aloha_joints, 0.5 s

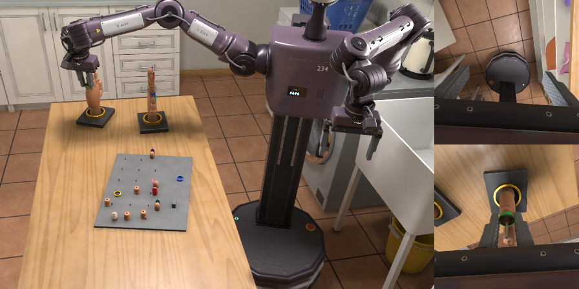R joints -9 124 -62 52 -64 62 50, 107 -795 1058, -19 2 -98, -8 -100 0, 22. L joints 143 0 -134 68 -77 64 144, 539 61 1184, 0 0 -100, 0 -100 0, 110. Torso joints 706. Base. Camera 1448 -215 1829, -81 -5 -59, -11 99 6
[2.494, -0.005, -2.343, 1.189, -1.347, 1.115, 2.505, 1.00, -0.156, 2.160, -1.078, 0.900, -1.118, 1.088, 0.878, 0.20, 0.706, 0.000, 0.000, 0.000]

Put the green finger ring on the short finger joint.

[2.491, -0.008, -2.347, 1.184, -1.346, 1.117, 2.503, 1.00, 0.189, 2.150, -1.174, 0.960, -1.108, 0.987, 0.864, 0.00, 0.705, 0.000, 0.000, 0.000]
